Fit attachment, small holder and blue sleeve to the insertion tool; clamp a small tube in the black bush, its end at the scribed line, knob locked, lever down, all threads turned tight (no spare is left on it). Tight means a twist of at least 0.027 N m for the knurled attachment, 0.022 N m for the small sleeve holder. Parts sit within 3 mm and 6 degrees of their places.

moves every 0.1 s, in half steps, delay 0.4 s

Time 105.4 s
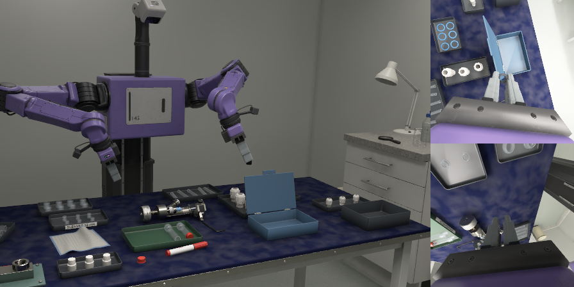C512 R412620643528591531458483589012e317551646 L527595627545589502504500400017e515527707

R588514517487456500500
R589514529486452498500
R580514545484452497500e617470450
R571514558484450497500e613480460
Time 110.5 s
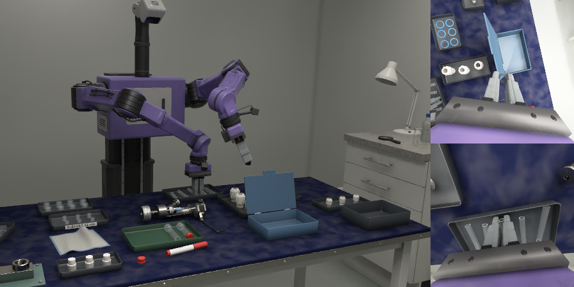C512 R482646691500600500412500453011e423551646 L526596627541591501505499400017e517527708

R490468457500546500500 L469530518486488546500
R491474452500548500500 L467530519485488548500e555534547
R491476452500550500500 L467528519485488548500e553540548
R491478452502550501500 L469526521485486548500
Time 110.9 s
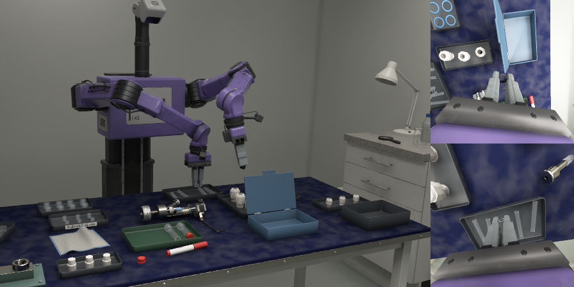C512 R482636688500600500407500464011e420544644 L522601631518598496512494401017e524529714

R491478452502550501500 L469526521486486546500
R491482452502550501500 L467526519486488546500
R489486451500550500500e478480489 L469526518486488546500
R489492451499552502500e478484489 L469524518485488548500
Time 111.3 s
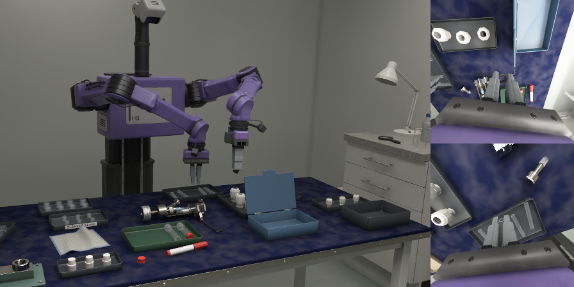C512 R480632680501600500400501490011e416539641 L517606634493599488521490403017e533534721

R489494451499552502500 L472524518485488548500
R491494452499550502500 L470522519485488548500
R491492452500550500500 L472522518486488546500
R491490452500550500500 L472520518486488546500
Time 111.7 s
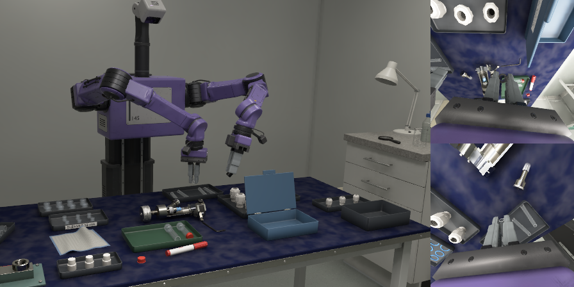C512 R479630672500600501402500518011e412535639 L512610636469593480531489405017e539541729

R491488452500550500500 L472522518486488546500
R491488452500550500500e480484493 L473520519485488548500
R491486452500550500500e480484493 L473520519485486548500
R491486452500550500500e480486493 L475518520486486546500
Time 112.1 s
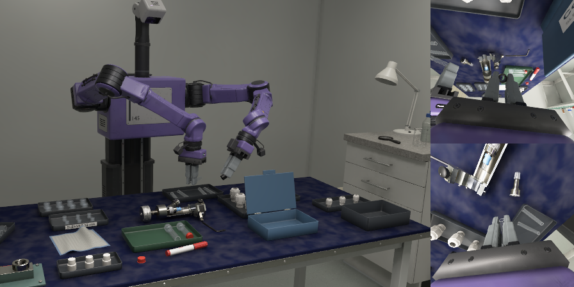C512 R477629665500600500411500545011e409532638 L507613639448580470539491408017e543549737

R489484451500552500500e480482496 L476518519486488544500
R491484452500550500500e481482497 L480514514487490536500
R489484451500550500500e483482498 L485512511491492529500
R491484452499550502500e484482500
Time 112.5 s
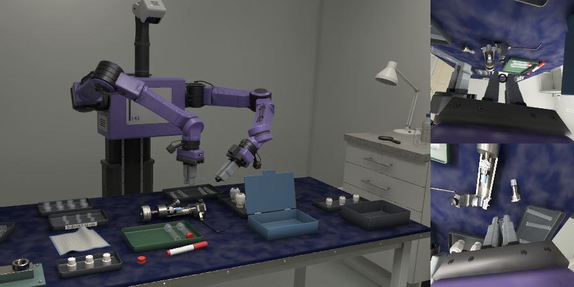C512 R476627657500600501427500568011e406530637 L503617642432562460548496412017e546558744

R491484452499550502500 L497504503498498509500
R491484452500550500500
R491482452500550500500
R491484452500550500500
